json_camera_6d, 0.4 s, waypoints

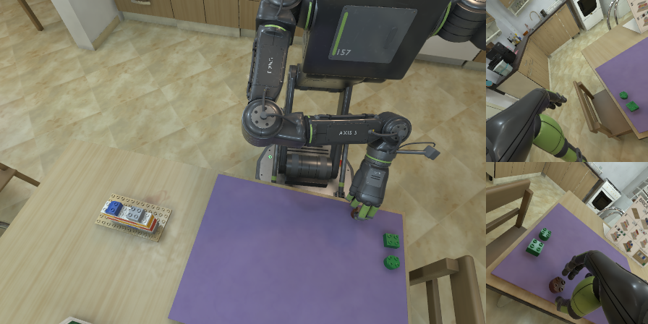R 318 115 731, 0 54 84, -32 80 -51, 39, tips 15 20 124, 23 74 125, 6 74 125, -10 40 66, -21 39 59. L 552 25 491, 0 53 85, 11 -84 53, 96, tips 15 12 123, 21 -106 124, 4 -106 125, -13 -107 122, -28 -104 102. Base. Camera 738, -1 -53 -85
{"right": {"position": [0.318, 0.115, 0.731], "rotation": [0.948, 0.267, -0.175, -0.319, 0.799, -0.509], "gripper": 0.039, "thumb": [0.015, 0.020, 0.124], "index": [0.023, 0.074, 0.125], "middle": [0.006, 0.074, 0.125], "ring": [-0.010, 0.040, 0.066], "little": [-0.021, 0.039, 0.059]}, "left": {"position": [0.552, 0.025, 0.491], "rotation": [-0.994, -0.093, 0.062, 0.112, -0.842, 0.528], "gripper": 0.096, "thumb": [0.015, 0.012, 0.123], "index": [0.021, -0.106, 0.124], "middle": [0.004, -0.106, 0.125], "ring": [-0.013, -0.107, 0.122], "little": [-0.028, -0.104, 0.102]}, "base": [0.000, 0.000, 0.000]}

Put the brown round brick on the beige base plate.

{"right": {"position": [0.317, 0.127, 0.739], "rotation": [0.948, 0.272, -0.167, -0.319, 0.799, -0.510], "gripper": 0.039, "thumb": [0.015, 0.020, 0.124], "index": [0.023, 0.074, 0.125], "middle": [0.006, 0.074, 0.125], "ring": [-0.010, 0.040, 0.066], "little": [-0.021, 0.039, 0.058]}, "left": {"position": [0.552, 0.025, 0.491], "rotation": [-0.994, -0.092, 0.063, 0.112, -0.842, 0.528], "gripper": 0.096, "thumb": [0.015, 0.012, 0.123], "index": [0.021, -0.106, 0.124], "middle": [0.004, -0.106, 0.125], "ring": [-0.013, -0.107, 0.122], "little": [-0.028, -0.104, 0.102]}, "base": [0.000, 0.000, 0.000]}
